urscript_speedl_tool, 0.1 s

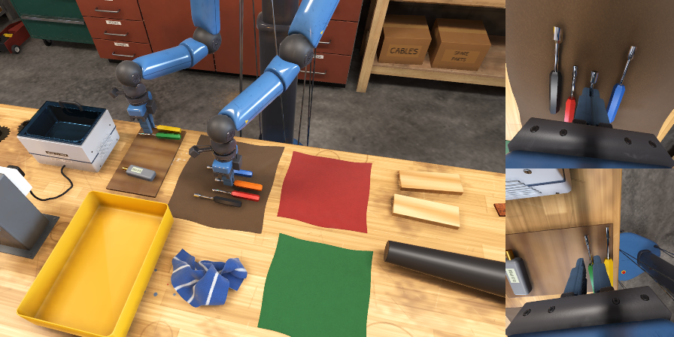R -394 862 883, 0 100 0, 14 0 99, 17. L -111 888 666, 0 100 0, 25 0 97, 5. Camera 1799, -3 78 62, 100 4 0

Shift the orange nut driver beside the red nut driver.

speedl(in_tool([0.000, 0.000, 0.000, 0.00, 0.00, 0.00]), a=5) # right
rq_move(210) # right
speedl(in_tool([-0.001, -0.002, 0.029, 0.00, 0.00, 0.00]), a=5) # left
rq_move(255) # left
